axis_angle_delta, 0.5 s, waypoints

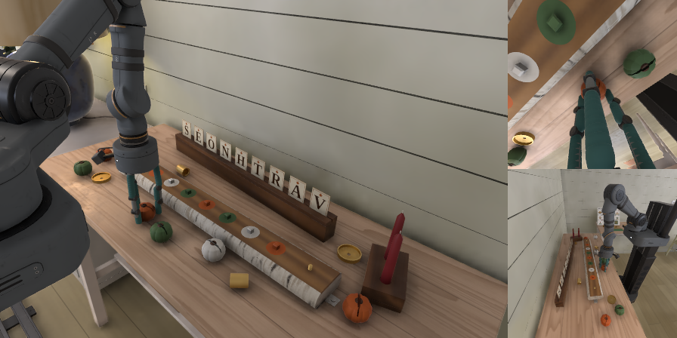R 384 198 24, -1 0 -100, 0 -100 0, 52. Base. Camera 20 -493 570, 66 57 -49, 67 -74 3

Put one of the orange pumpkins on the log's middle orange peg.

position: 0.5 -0.6 1.8; rotation: 0.28 -0.90 0.34 0.6; gripper: 4.8
